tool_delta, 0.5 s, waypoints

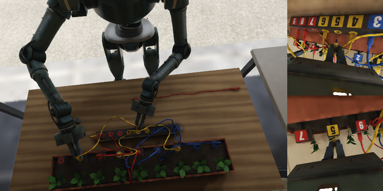R -310 750 48, 26 50 -83, 96 0 29, 11. L -60 809 186, -29 50 -81, 94 0 -34, 11. Base. Camera 1729, -4 92 40, 100 4 0

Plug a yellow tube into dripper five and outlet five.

R522500510500506501489 L500500503500500500489 B500500500
